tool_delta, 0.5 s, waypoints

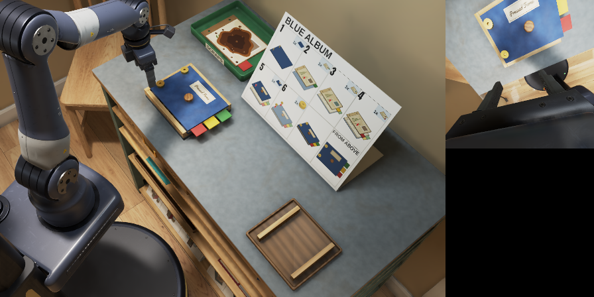R -224 1022 900, 1 100 1, 49 0 -87, 80. Base. Camera 1196, -1 84 53, 100 1 0

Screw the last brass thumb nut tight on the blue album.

done
